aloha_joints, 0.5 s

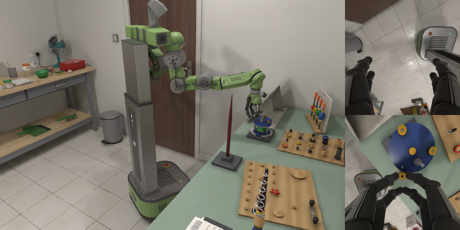R joints 46 8 80 18 49 -133 96, 429 -553 145, 0 0 -100, -4 -100 0, 12, tips 19 -14 147, 18 15 147, -18 6 145, -18 -6 146. L joints 99 -59 96 77 118 150 109, 37 472 124, 0 0 -100, 0 -100 0, 126, tips 18 74 147, 18 -74 147, -18 -74 147, -18 74 147. Torso joints 700. Base. Camera -688 -1599 820, 42 81 -41, 88 -48 -3
[1.730, -1.033, 1.667, 1.349, 2.057, 2.624, 1.899, 1.00, 0.018, 0.074, 0.147, 0.018, -0.074, 0.147, -0.018, -0.074, 0.147, -0.018, 0.074, 0.147, 0.797, 0.135, 1.402, 0.306, 0.860, -2.324, 1.674, 0.10, 0.019, -0.014, 0.147, 0.018, 0.015, 0.147, -0.018, 0.006, 0.145, -0.018, -0.006, 0.146, 0.700, 0.000, 0.000, 0.000]

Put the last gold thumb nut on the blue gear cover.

[1.730, -1.033, 1.667, 1.349, 2.057, 2.624, 1.898, 1.00, 0.018, 0.074, 0.147, 0.018, -0.074, 0.147, -0.018, -0.074, 0.147, -0.018, 0.074, 0.147, 0.780, 0.180, 1.335, 0.302, 0.830, -2.280, 1.659, 0.00, 0.019, -0.004, 0.143, 0.018, 0.000, 0.142, -0.018, -0.005, 0.141, -0.018, 0.005, 0.141, 0.700, 0.000, 0.000, 0.000]
